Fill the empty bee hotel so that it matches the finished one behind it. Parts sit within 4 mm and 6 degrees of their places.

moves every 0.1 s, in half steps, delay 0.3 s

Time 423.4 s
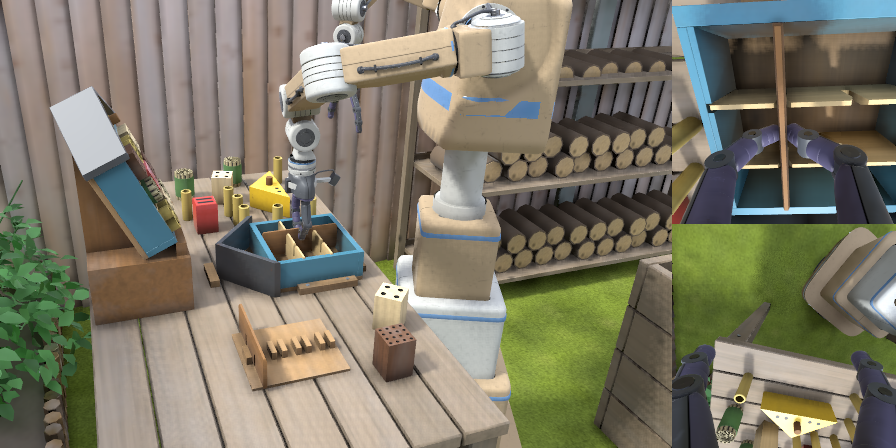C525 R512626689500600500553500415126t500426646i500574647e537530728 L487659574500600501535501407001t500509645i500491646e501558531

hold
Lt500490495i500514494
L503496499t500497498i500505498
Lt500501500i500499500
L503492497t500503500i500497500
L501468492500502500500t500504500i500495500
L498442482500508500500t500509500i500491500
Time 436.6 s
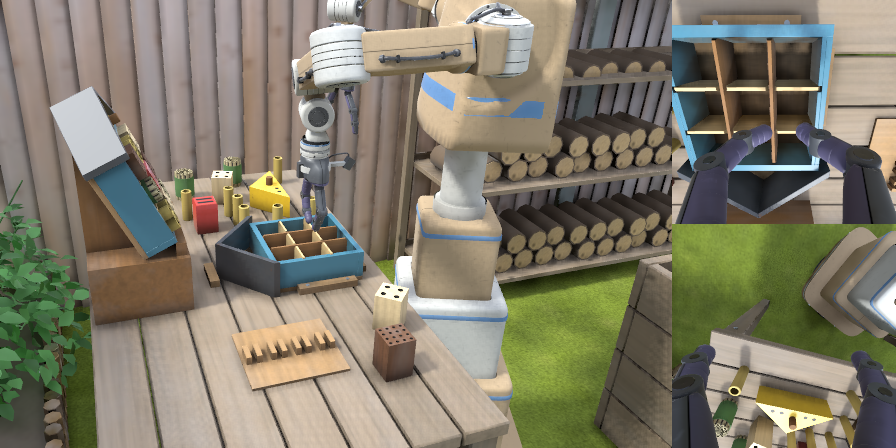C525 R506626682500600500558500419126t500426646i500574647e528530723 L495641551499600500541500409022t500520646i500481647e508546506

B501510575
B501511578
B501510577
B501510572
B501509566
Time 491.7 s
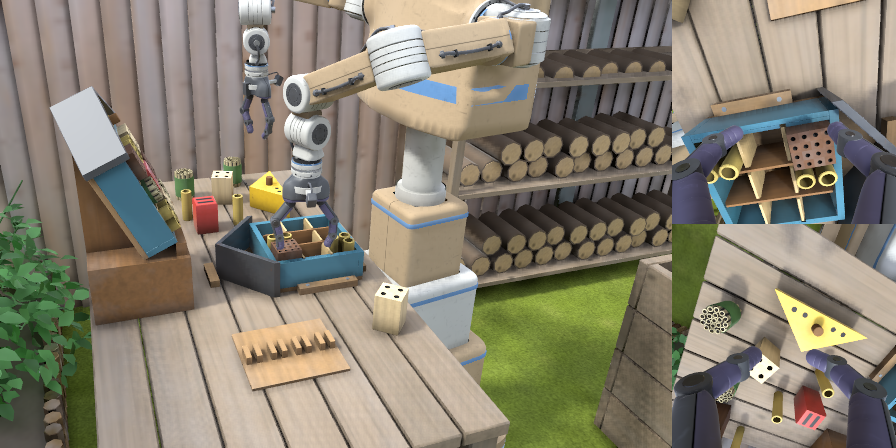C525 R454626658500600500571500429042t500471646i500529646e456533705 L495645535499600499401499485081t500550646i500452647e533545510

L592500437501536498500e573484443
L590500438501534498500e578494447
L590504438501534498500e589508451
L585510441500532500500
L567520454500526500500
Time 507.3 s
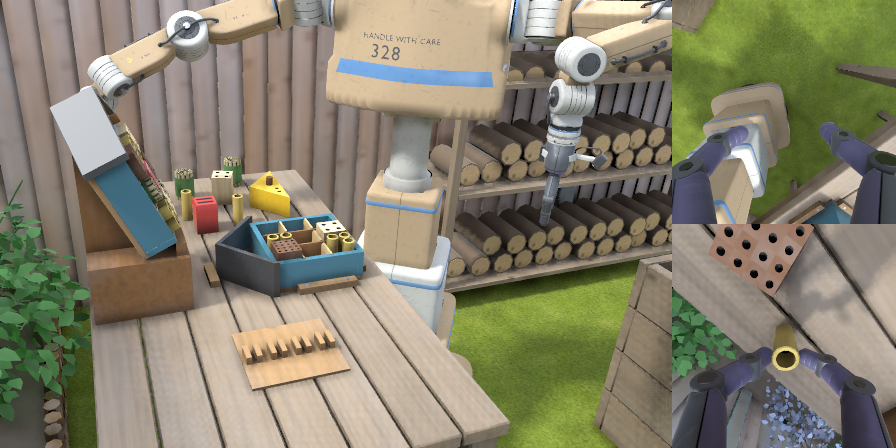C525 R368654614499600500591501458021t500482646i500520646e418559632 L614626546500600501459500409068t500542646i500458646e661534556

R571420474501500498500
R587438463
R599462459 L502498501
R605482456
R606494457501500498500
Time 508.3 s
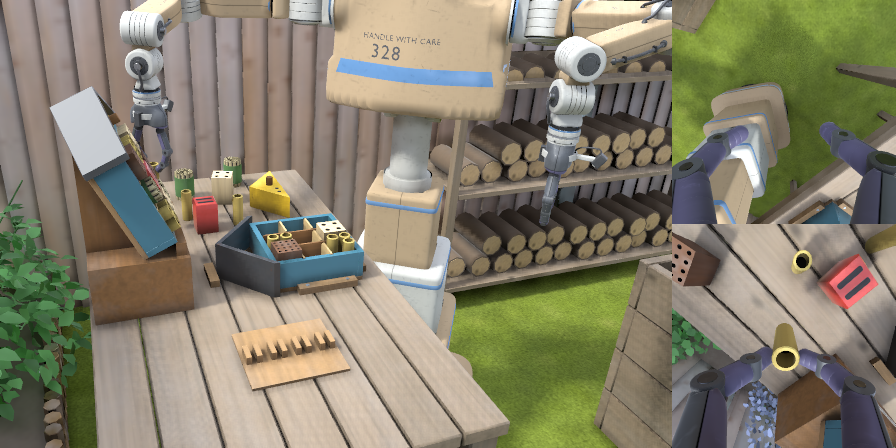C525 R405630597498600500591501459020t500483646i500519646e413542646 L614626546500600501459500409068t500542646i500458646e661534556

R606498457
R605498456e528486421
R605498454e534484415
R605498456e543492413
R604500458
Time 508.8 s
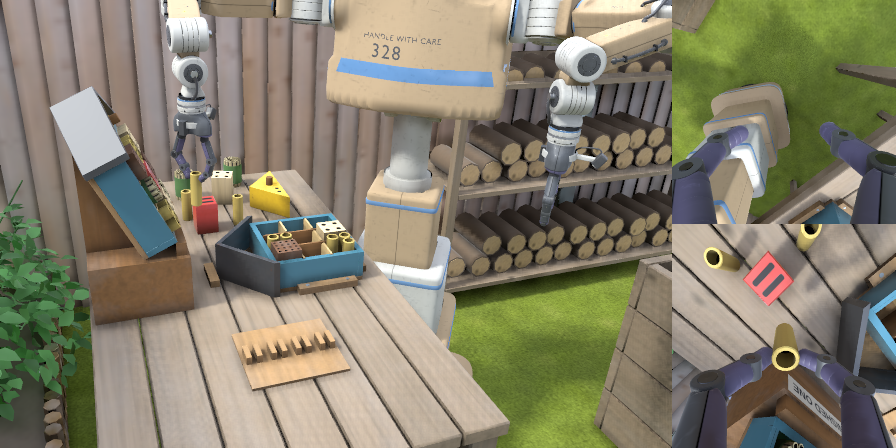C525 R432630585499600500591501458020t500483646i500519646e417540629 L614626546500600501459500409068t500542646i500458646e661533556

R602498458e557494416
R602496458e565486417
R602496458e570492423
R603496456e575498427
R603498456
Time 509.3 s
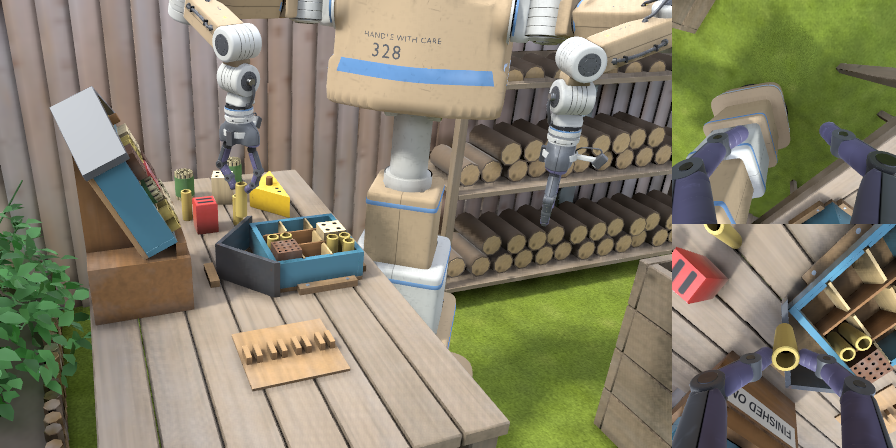C525 R458631573499600500591501458020t500483646i500519646e430537607 L614627546500600501459500409068t500542646i500458646e661533556

R603498456
R604500458e592502443
R600498457e600490451
R598496458
R587496465
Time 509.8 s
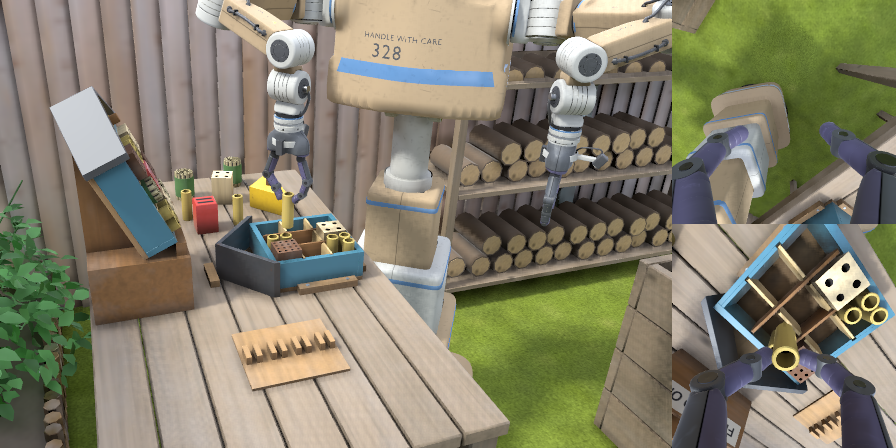C525 R486631561499600501591501458020t500483646i500519646e452537590 L614627546500600501459500409068t500542646i500458646e661533556

R566498475
R534498487
R510498497
hold
hold
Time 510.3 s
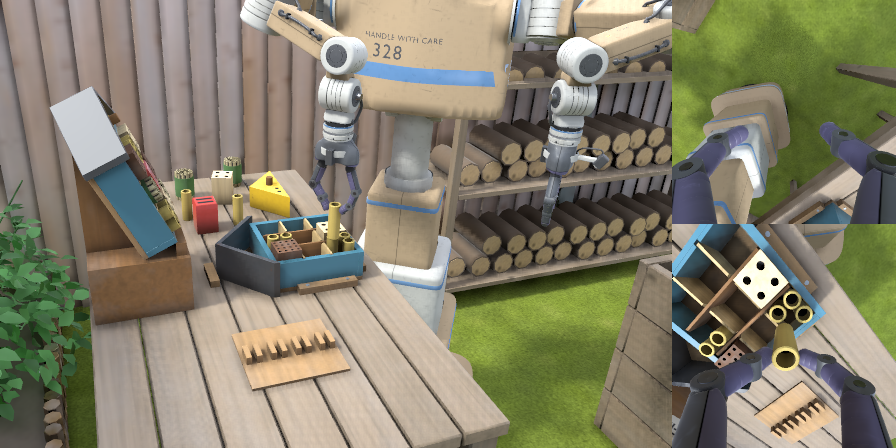C525 R508631551499600501591501458020t500483646i500519646e472537583 L614627546499600501459500409068t500542646i500458646e661533556

hold
hold
hold
R494498504
hold
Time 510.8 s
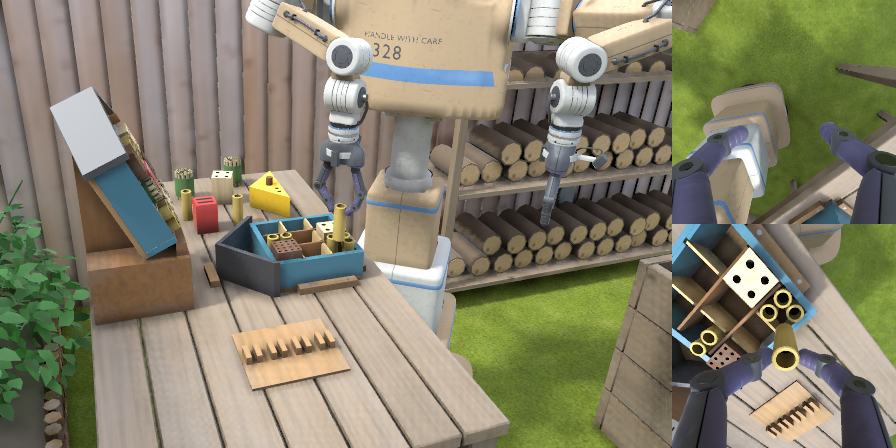C525 R508631551499600500591501458020t500483646i500519646e471537583 L614626546499600501459500409068t500542646i500458646e661533556

R494498504
hold
hold
R497510508499500497500
R497524509
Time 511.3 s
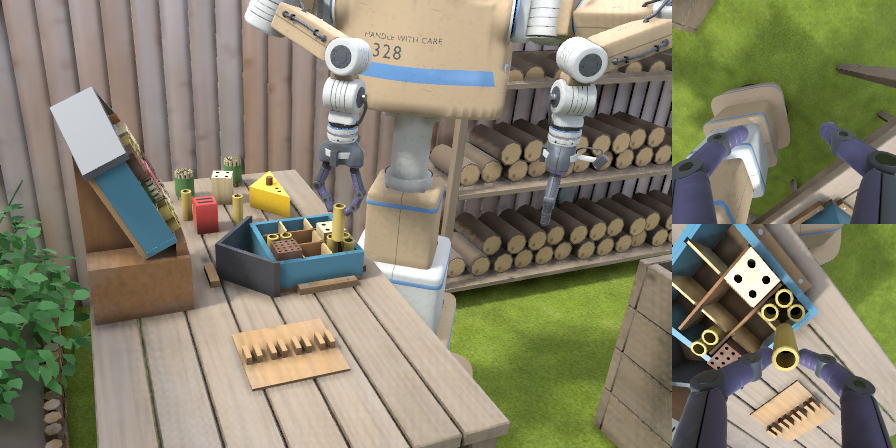C525 R507631551499600500591500458020t500483646i500519646e471538583 L614626546499600501459500409068t500542646i500458646e661533556

R496528511499502497500
R499526510
R499524508
R501522504
R499530502
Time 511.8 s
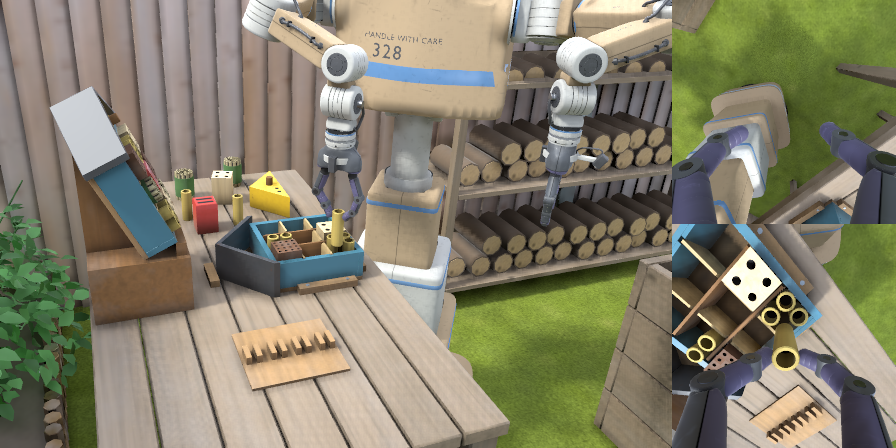C525 R507636552501600500591499458020t500483646i500519646e469541583 L614626546499600501459500409068t500542646i500458646e661533556

R499542502
R499548502
R499546504
R499538504
R499528504
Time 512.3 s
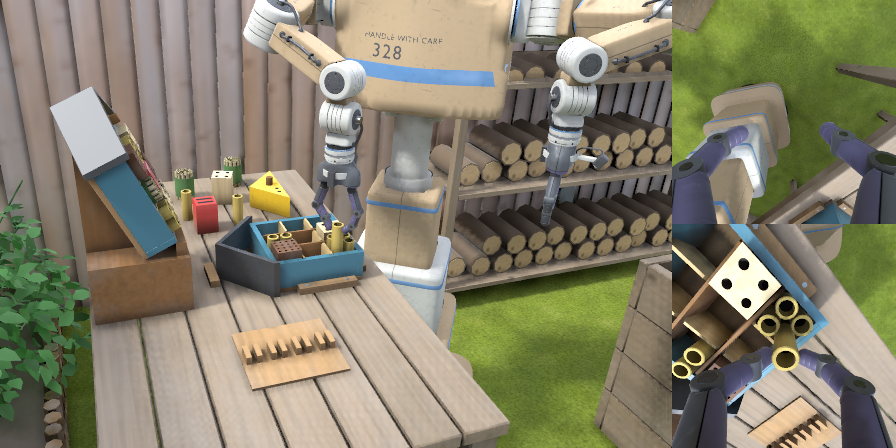C525 R507645552501600500591499458020t500483646i500519646e471548583 L614626546499600501459500409068t500542646i500458646e661533556

R499514504
R499504504
hold
hold
Rt500505498i500492497
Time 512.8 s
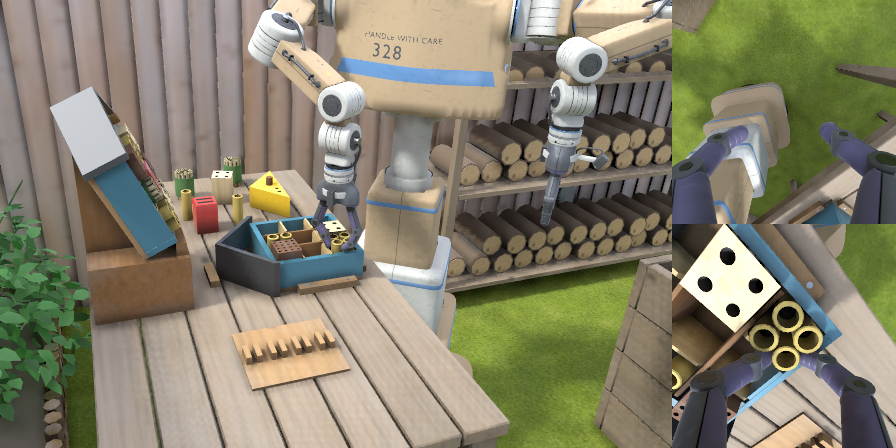C525 R507652553501600499591499458020t500483645i500519646e472553583 L614626546499600501459500409068t500542646i500458646e661533556

R499498504t500499500i500499500
Rt500498500i500502500
Rt500496500i500504500
Rt500488500i500510500
R499498504t500473500i500525500
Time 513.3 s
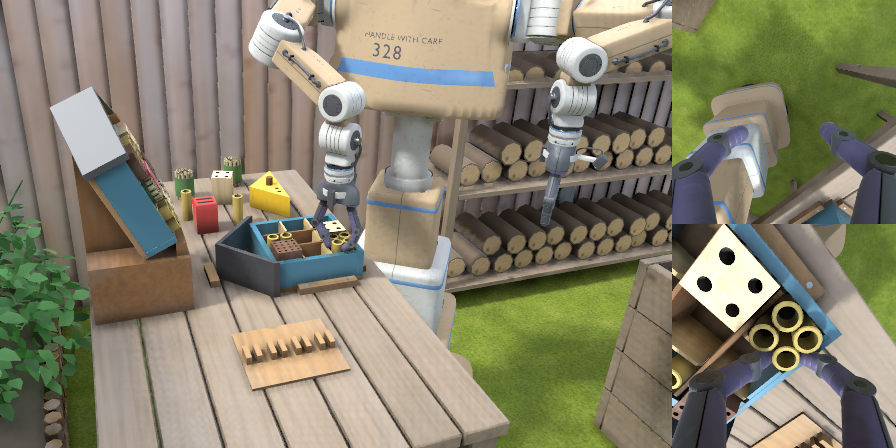C525 R507652552501600499591499458023t500482645i500521646e472553583 L614627546499600501459500409068t500542646i500458646e661533556

Rt500464499i500534499
Ri500532497
Rt500493500i500519498
Rt500505501i500498500
Ri500490502
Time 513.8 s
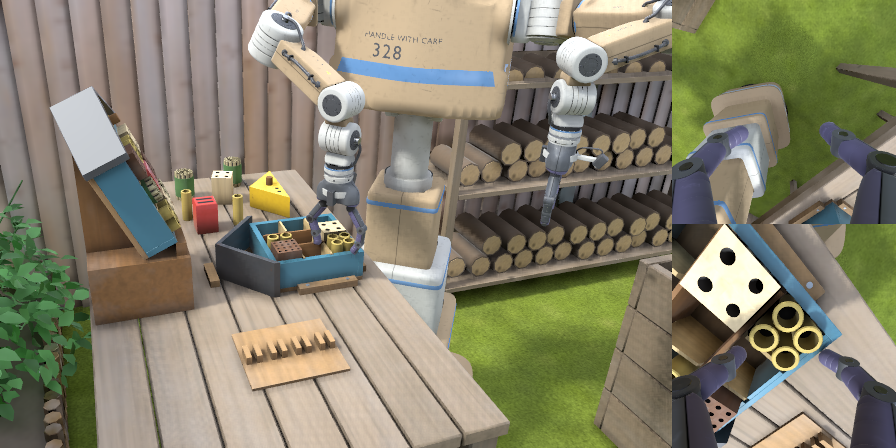C525 R507653553501600499591499458090t500446645i500553646e472553583 L614626546499600501459500409068t500542646i500458646e661533556

hold
R494486506t500502500e496486499
R483464513500504500500
R460454528500510500500
R433460544500518500500i500499500
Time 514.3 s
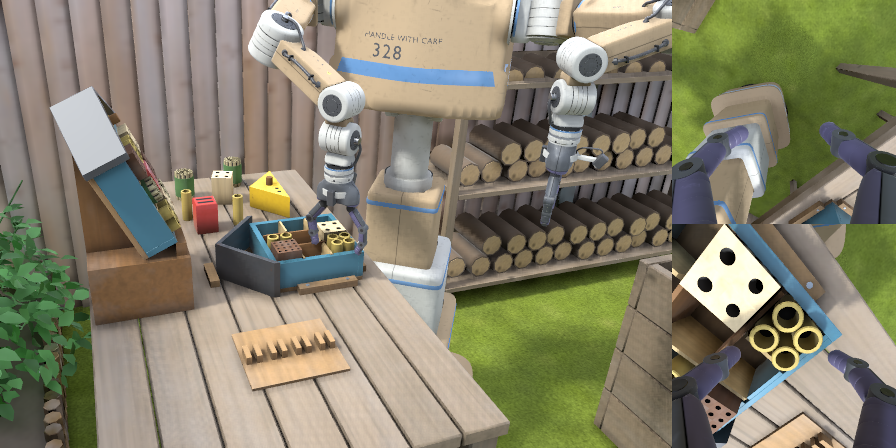C525 R507652553501600499591499458082t500451646i500549647e472552583 L614627546499600501459500409068t500542646i500458646e661533556

R416476557500522500500
R410488564502524501500
R409496565502526501500e411494547
R410498564503526499500e416492553
R410498562502524501500e422492557
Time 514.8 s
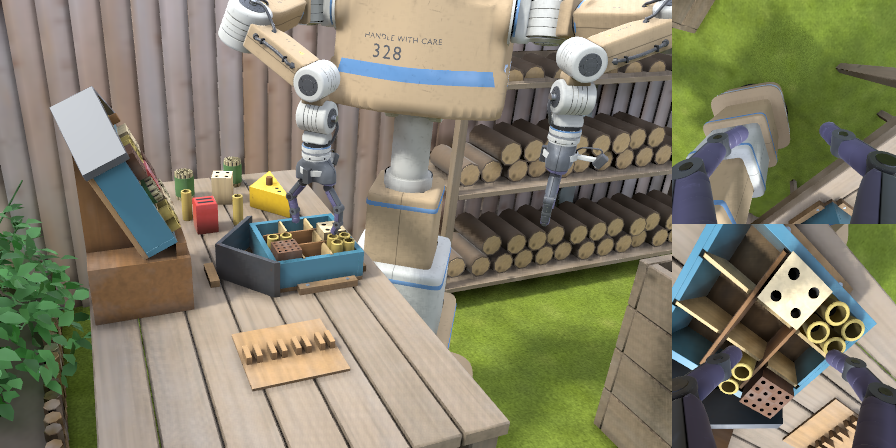C525 R490644564501600499583499444080t500451646i500548647e452546590 L614626546499600501459500409068t500542646i500458646e661533556

R411496560502524501500e427494563
R410500564502526501500e428500572
R412500562500526500500e432496578
R412496562500524500500
R412498564502524501500
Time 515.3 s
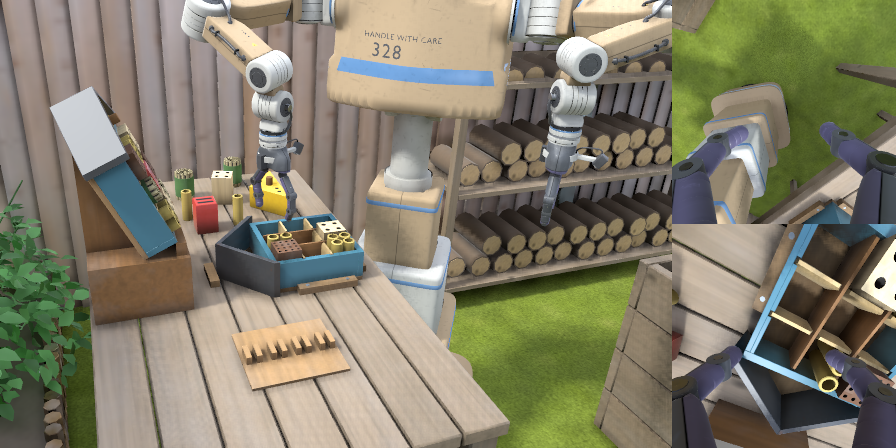C525 R467644580501600500568499427080t500451646i500548647e430545606 L614627546499600501459500409068t500542646i500458646e661533556

R410498562502524501500
R411500560502524501500
R415502559500524500500
R415506559499524502500
R426514552501520503500
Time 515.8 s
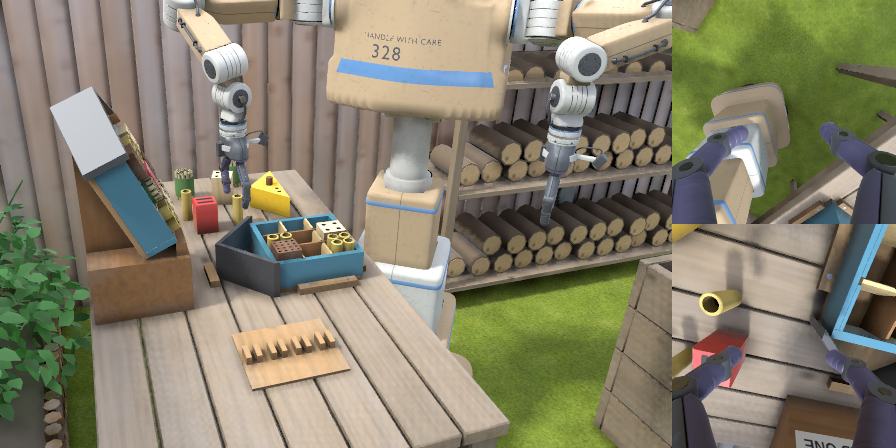C525 R444644595501600500551499414080t500451646i500548647e416544631 L614626546499600501459500409068t500542646i500458646e661533557

R445524540501514503500
R466524524502510501500
R488510511
R499500502
hold
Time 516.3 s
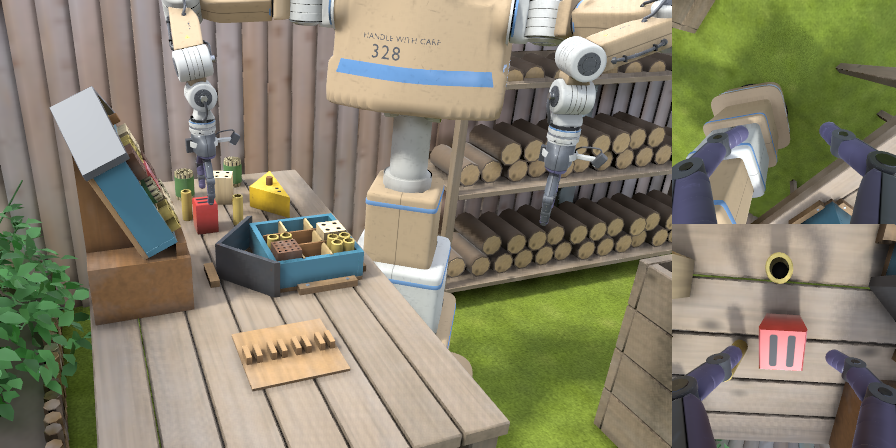C525 R427649607501600500536500407080t500451646i500548647e413546647 L614626547500600501459500409068t500542646i500458646e661533556

hold
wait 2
R504496499
hold
R504498499
hold
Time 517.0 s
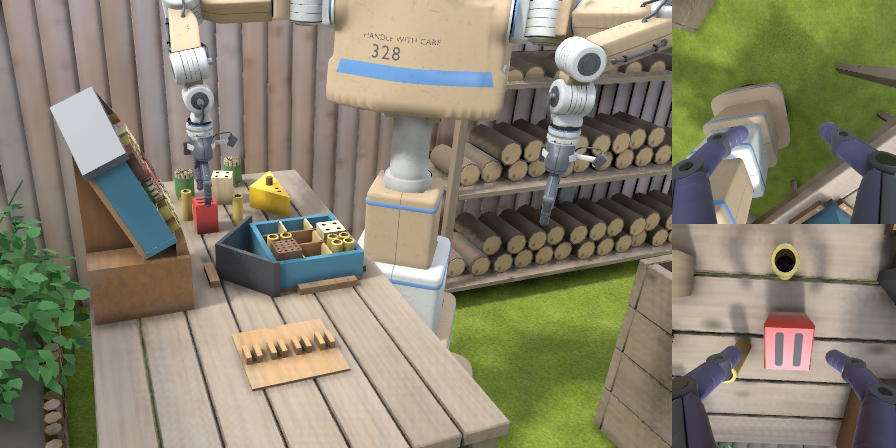C525 R427649607501600501536500407080t500451646i500548647e413546647 L614626546500600501459500409068t500542646i500458646e661533556

hold
R500518500497500501500t500503500i500497500
R501536498t500511500i500488500
R501528498
Rt500509500i500488500
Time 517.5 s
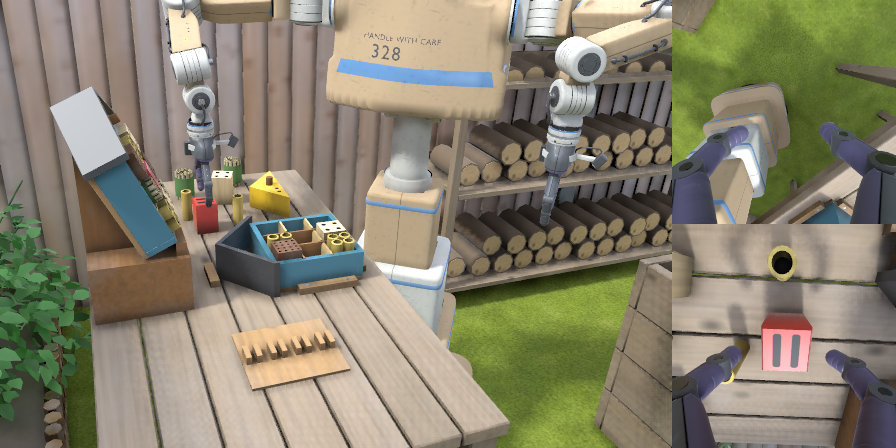C525 R427650606500600500536500407080t500452646i500548647e413547646 L614626546500600501459500409068t500542646i500458646e661533556

R502498501t500511500i500488500
Rt500501500i500497500
Rt500506499i500491498
R501492503t500511498i500483496
R504468501t500515497i500479494
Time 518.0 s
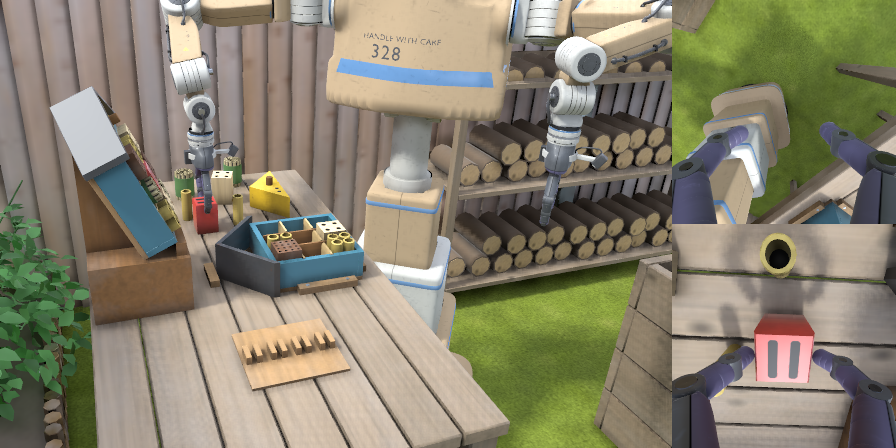C525 R427655606500600500536500407050t500467646i500533647e413549644 L614626546500600501459500409068t500542646i500458646e661533556

R508438496
R520418490t500516496i500478494
R534412482
R551422469
R568436458
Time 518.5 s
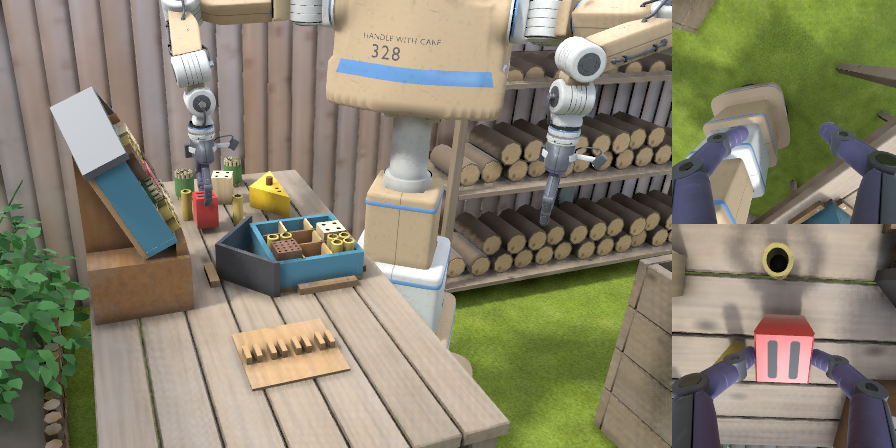C525 R428647605500600499536499407047t500467646i500531646e413545647 L614626546500600501459500409068t500542646i500458646e661533556

R579456450
R587474446
R589488447e539486397
R589494447e547486398
R587496446e553492404
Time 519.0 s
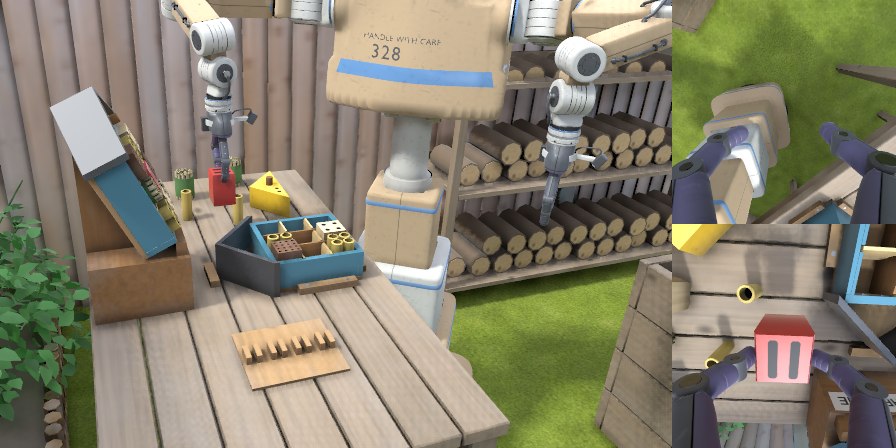C525 R444631595500600499536500407046t500468646i500531646e416540632 L614626546500600501459500409068t500542646i500458646e661533556

R588498448e562490408
R586498448e569486414
R587498446
R587496446498500499500
R584496449
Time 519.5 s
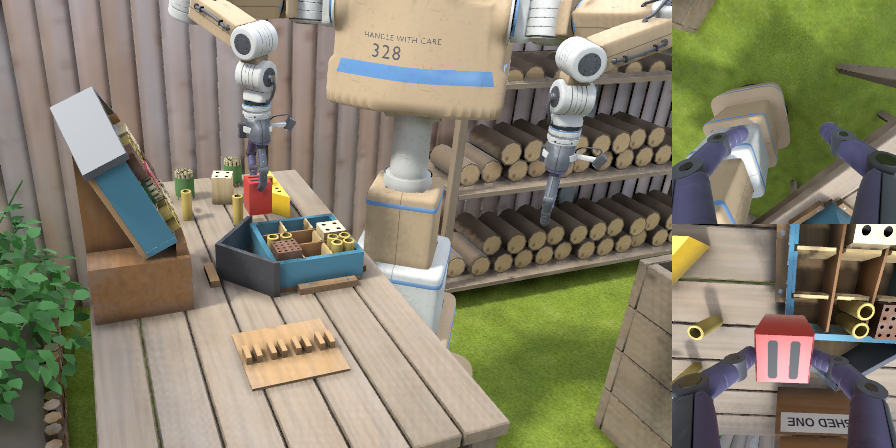C525 R467630580500600500536500407046t500468646i500531646e431536607 L614627546500600501459500409068t500542646i500458646e661533556

R573496456
R556498467
R529498483
hold
hold
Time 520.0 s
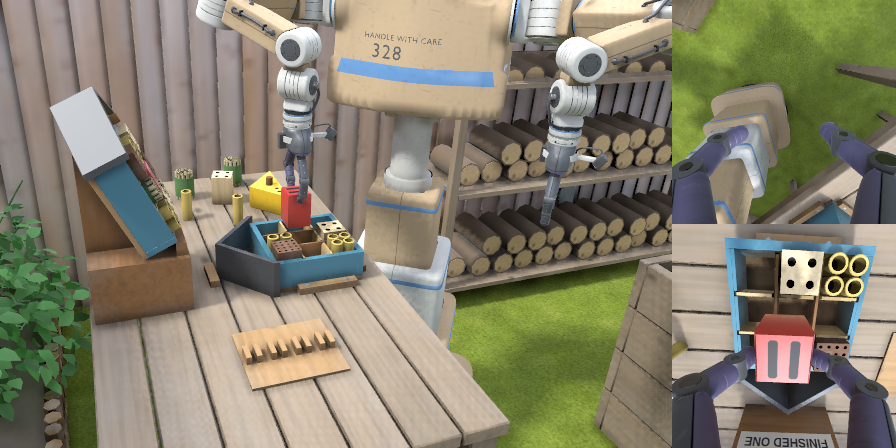C525 R487630567500600500536500407046t500468646i500531646e448537592 L614627546499600501459500409068t500542646i500458646e661533556

hold
hold
hold
R497496503
R496498505
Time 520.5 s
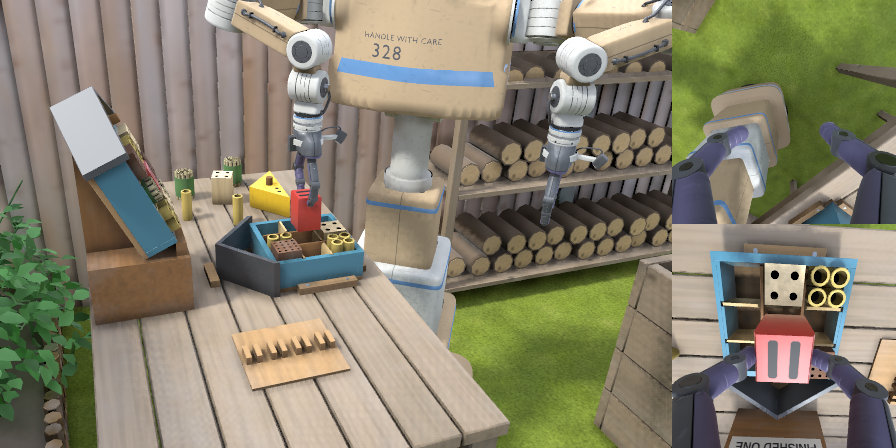C525 R490630565500600499536500407046t500468646i500531646e449538591 L614626546499600501459500409068t500542646i500458646e661533556

R496498505
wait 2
R500496506
R499500508503500499500
R500520506
R499540504e506524494
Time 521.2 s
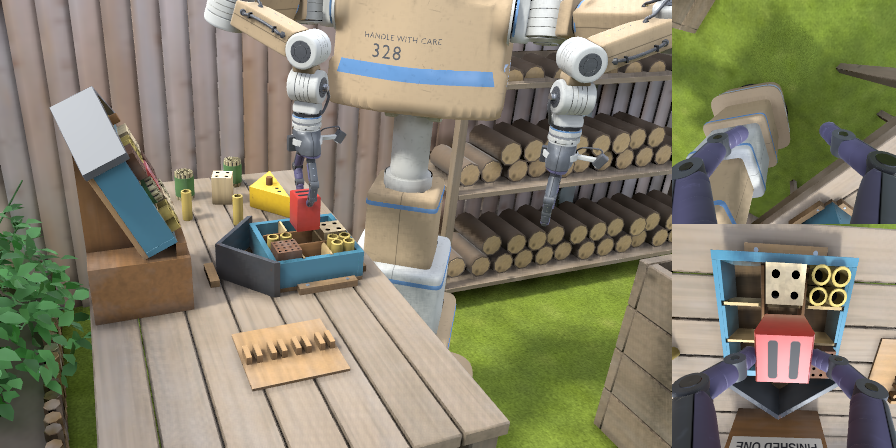C525 R489630565500600499536500407046t500468646i500531646e449538591 L614626546499600501459500409068t500542646i500458646e661533556

R499540504e508522494
R499528504
R499530502
R499540502
R499548504
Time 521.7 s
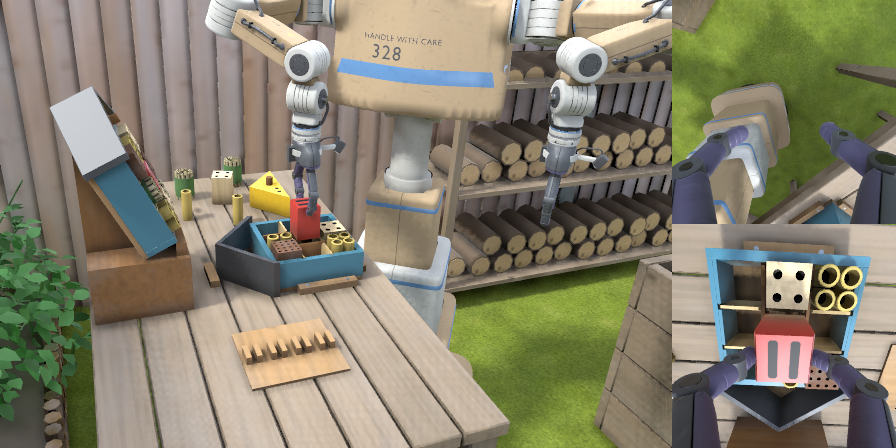C525 R490638566500600501536501407046t500468646i500531646e450542591 L614627546499600501459500409068t500542646i500458646e661533557

R499548504
R499538504
R499528502
R499514502
hold
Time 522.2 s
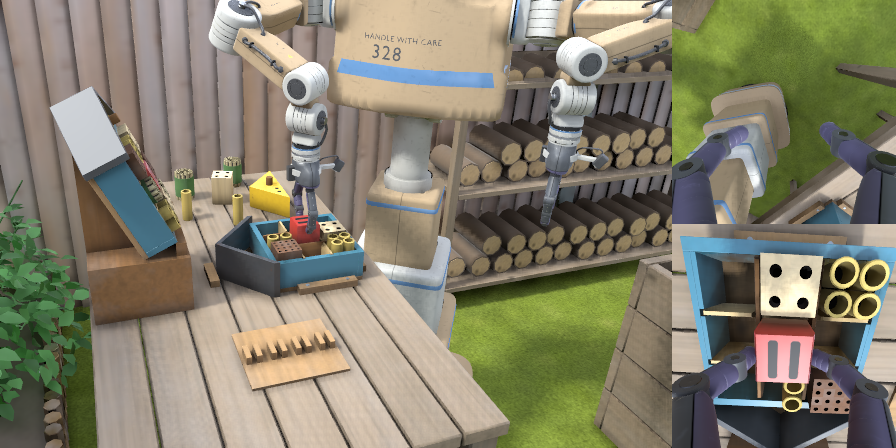C525 R490649566500600501536501407046t500468646i500531646e452551590 L614626546499600501459500409068t500542646i500458646e661533557

hold
Rt500512497i500484496
Rt500504499i500494499
Rt500499500i500501500
R496492505t500497500i500503500
R483474513t500495500i500505500
R465458521t500484500i500517500
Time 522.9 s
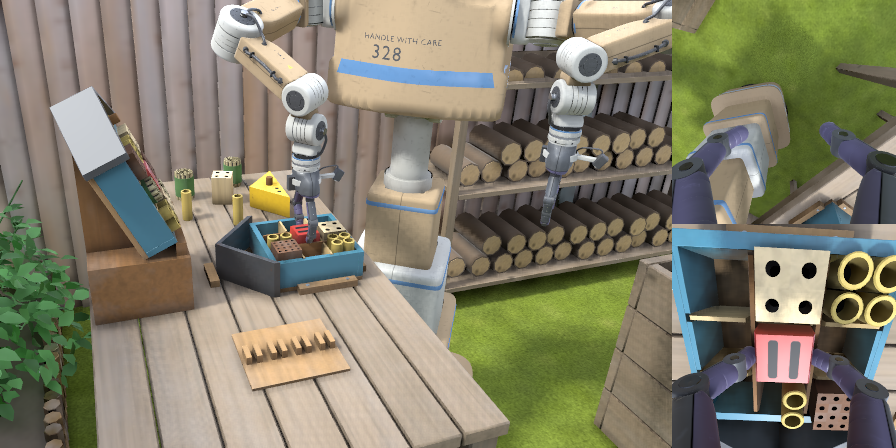C525 R490652566500600501536501407049t500467646i500532646e452552590 L614626546499600501459500409068t500542646i500458646e661533557

R440460538500496500500t500487500i500516500e441464534
R417470554500494500500i500510500e424468552
R405484560500494500500e420482565
R401492563500494500500e420490576
R402496561e430492579
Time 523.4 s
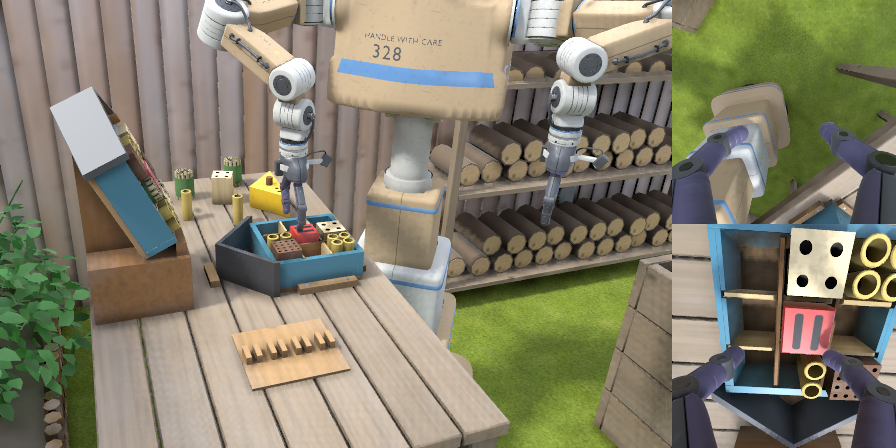C525 R478645573500600500538500407080t500452646i500548647e440545597 L614626546499600501459500409068t500542646i500458646e661533556

R402498561502496501500e433492587
R404498562502494501500e443492588
R404498562500494500500e448500598
R405498560500494500500e456508601 Le497500497
R402498561500494500500
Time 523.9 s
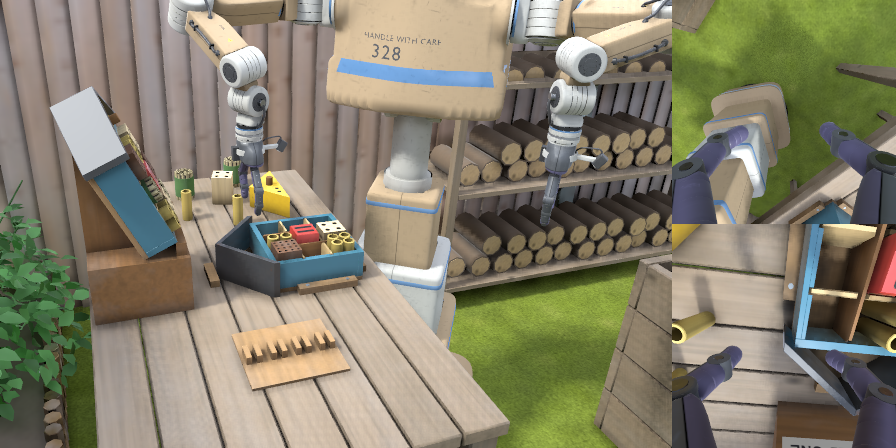C525 R453644588501600500542500409080t500452646i500548647e421543619 L614626546499600501459500409068t500542646i500458646e661533556

R405498560501494503500
R404498562499494502500
R407498558499494502500
R407498558499494502500
R407496558499494502500
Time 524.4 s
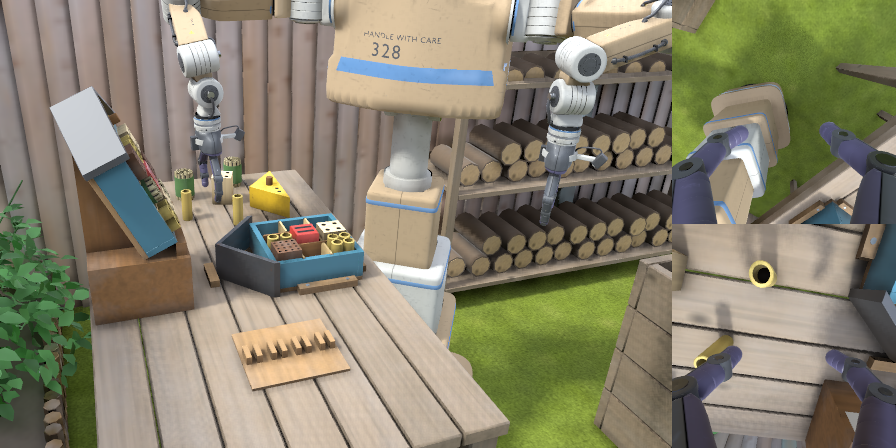C525 R428644604501600500547499412080t500452646i500548647e413544646 L614626546500600501459500409068t500542646i500458646e661533556

R405496560499494502500
R407498558502494501500
R407498560502494501500
R407498558499494502500
R407498560499494502500
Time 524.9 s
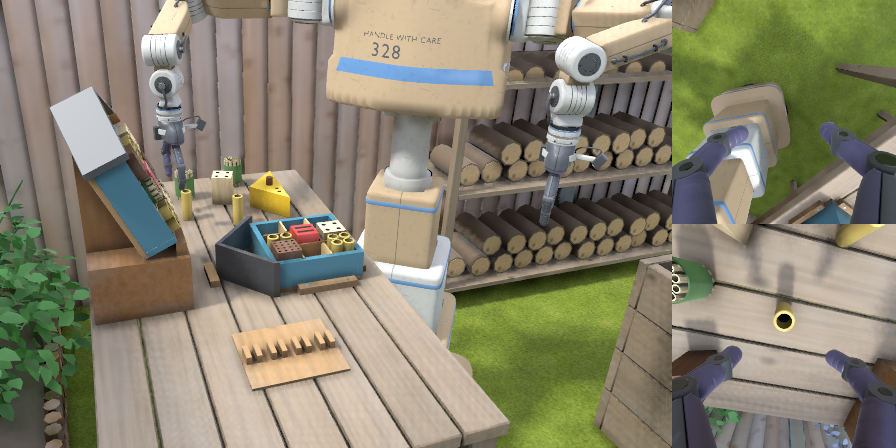C525 R403644619501600500551499414080t500452646i500548647e413545663 L614626547500600501459500409068t500542646i500458646e661533556

R410502557501494503500
R416508551501496503500
R432518542501496503500
R451524531499496502500
R477518517
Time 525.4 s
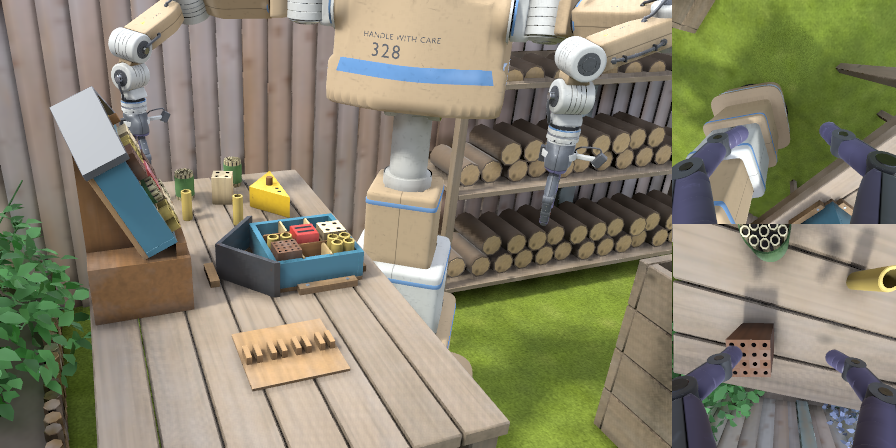C525 R379645634501600500555499417080t500451646i500548647e413546664 L614626547500600500459500409068t500542646i500458646e661533556

R493506508
hold
hold
hold
hold
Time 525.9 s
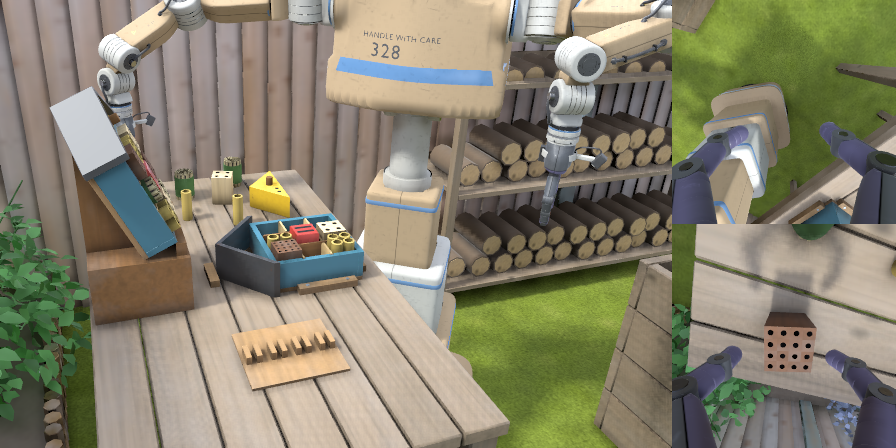C525 R372650638501600499557499418080t500451646i500548647e413548659 L614626546500600501459500409068t500542646i500458646e661533556

R504496499
R507496498
hold
hold
hold
R504516499501500503500t500512500i500489500
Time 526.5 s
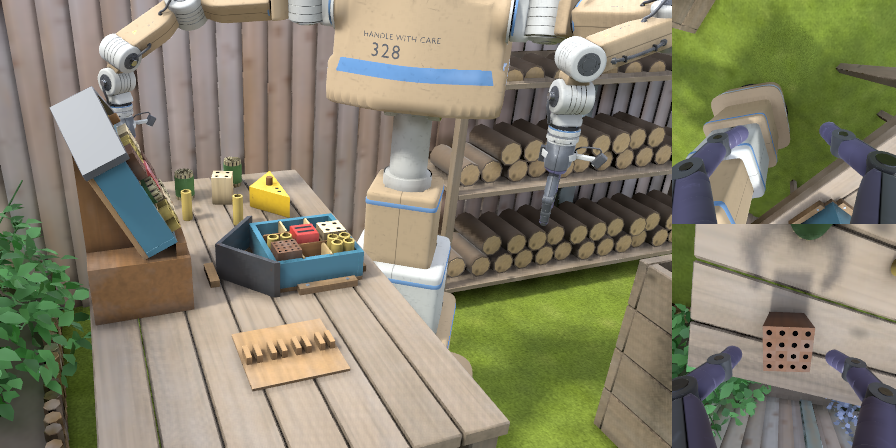C525 R372650638501600499557499418080t500451646i500548647e413548660 L614626546500600501459500409068t500542646i500458646e661533556

R506534496t500513500i500488500
R503528497t500511500i500488500
R503508499t500511500i500488500
Rt500501500i500498500
Rt500506499i500491498
Rt500511497i500484496
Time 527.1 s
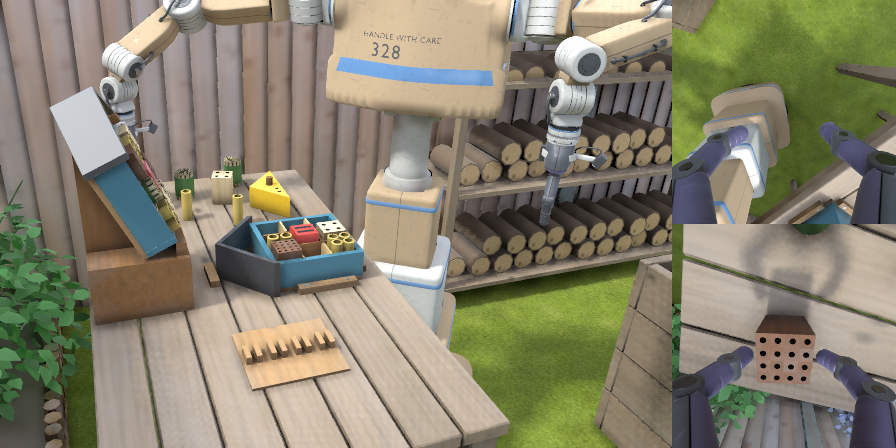C525 R373655637500600500557500418055t500465646i500536647e413550657 L614626546500600501459500409068t500542646i500458646e661533556

R502490501t500515496i500478494
R504464499
R511432498500498500500t500515497i500478495
R527410490500492500500
R545406482500486500500
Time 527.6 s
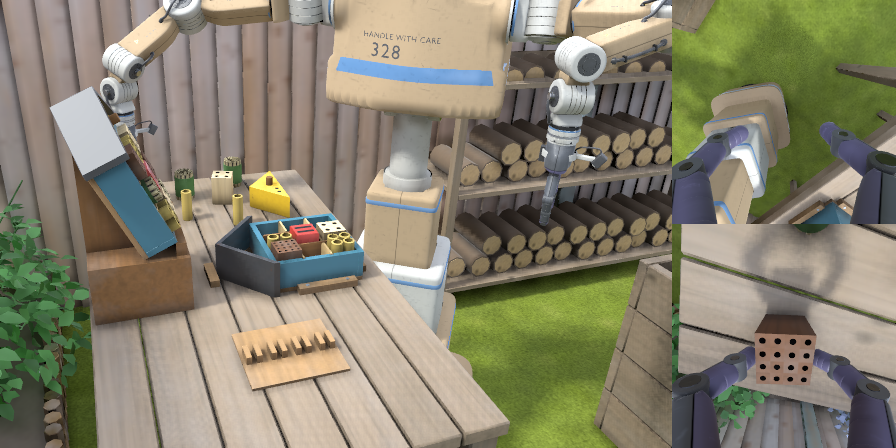C525 R373654637500600500557500418047t500468645i500532646e413549658 L614626546500600501459500409068t500542646i500458646e661533556

R566418470500480500500i500478494
R579438462501474498500
R589462457501470498500
R597480454501468498500
R601490453501468498500
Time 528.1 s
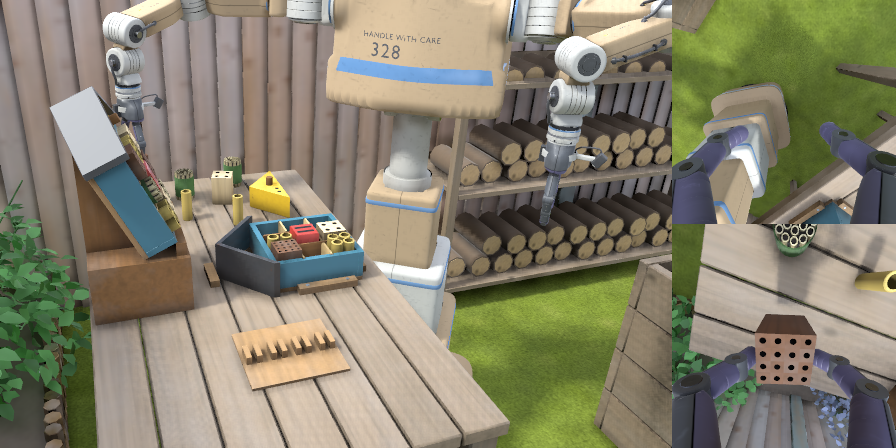C525 R383634632499600499566500425046t500469646i500532646e414544671 L614626547500600501459500409068t500542646i500458646e661533556

R604494452501466498500
R602498451499466497500
R605498450499466497500
R604498452501466498500
R601498453501466498500
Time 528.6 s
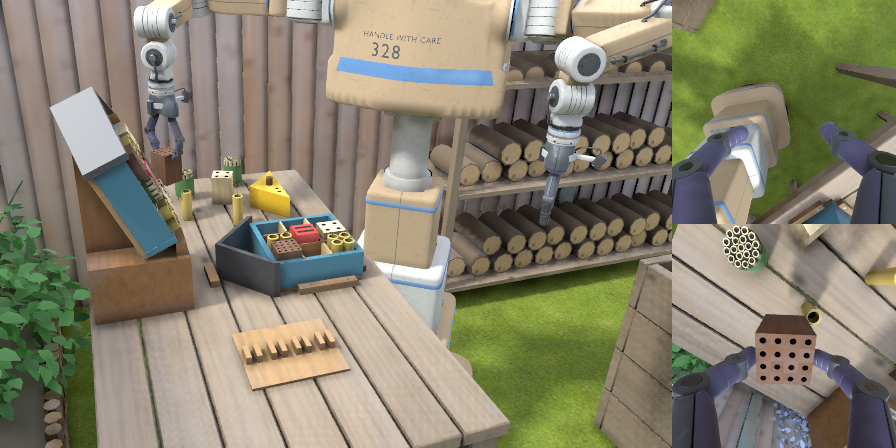C525 R407630619498600500584501446046t500469646i500532646e414544668 L614626546500600501459500409068t500542646i500458646e661533556

R602498451499466497500e498490415 Le500500500
R600496451499468497500
R602496451501468498500e512482394
R601498455501468498500e523478387
R597496454500466500500
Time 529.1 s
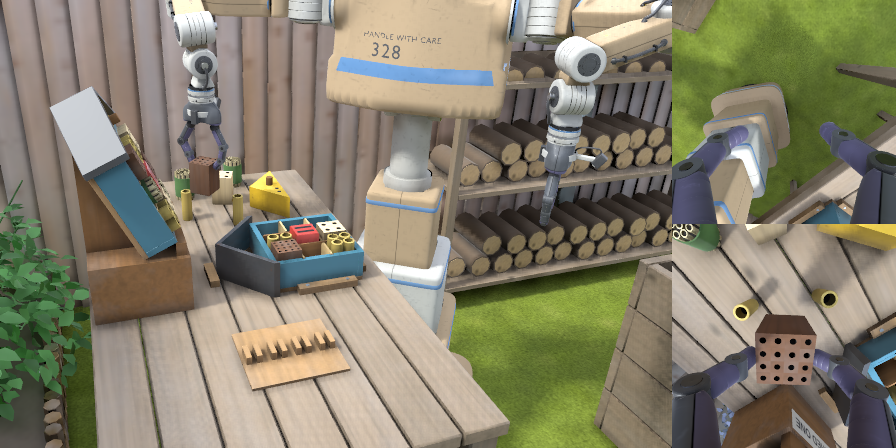C525 R433630606499600499597501474046t500469646i500532646e413542648 L614626546500600500459500409068t500542646i500458646e661533556

R600494452499466497500
R599496454501466498500
R599496454501468498500e563482395
R597498454498468499500e576480400
R593496454498468499500e575488414
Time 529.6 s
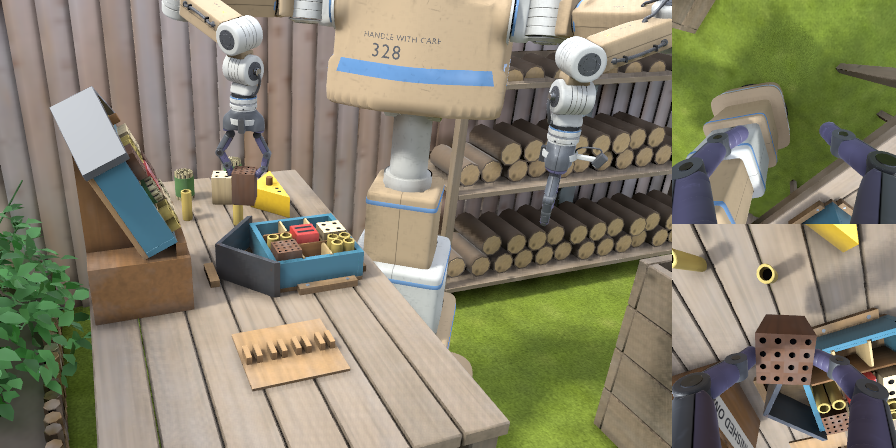C525 R458630593499600500600501504046t500469646i500532646e422538619 L614626546500600501459500409068t500542646i500458646e661533556

R582496461501472498500e566496432
R565498472501478498500
R535498485498488499500
hold
R499496502
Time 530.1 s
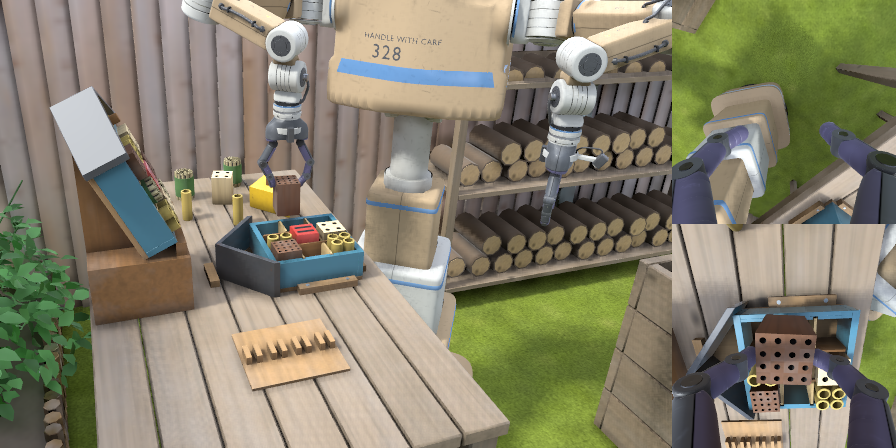C525 R482630581500600500595500531046t500469646i500532646e440536598 L614626546499600501459500409068t500542646i500458646e661533556

hold
hold
hold
R497498503
R496498505
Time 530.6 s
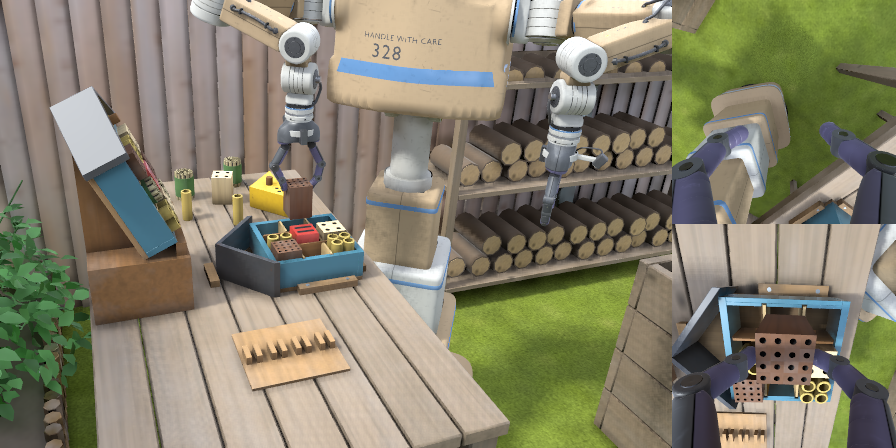C525 R485630580500600499594501534046t500469646i500532646e441536597 L614626546499600501459500409068t500542646i500458646e661534556

hold
hold
hold
R497520503
R496542505502498501500
R498542506
